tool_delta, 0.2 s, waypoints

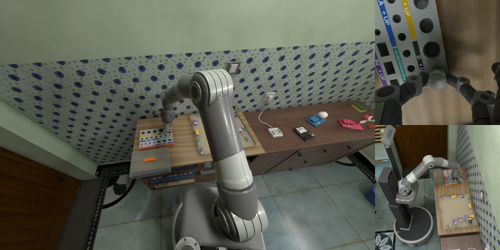R -146 733 570, -13 99 2, 7 -1 100, 29, tips 0 -28 176, 30 104 171, 0 25 179, -30 104 172. Base. Camera 1652, 0 78 63, 100 0 0

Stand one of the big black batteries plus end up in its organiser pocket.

R500499503500500500485t500504499i500500500m500493498r500500500 B500500500
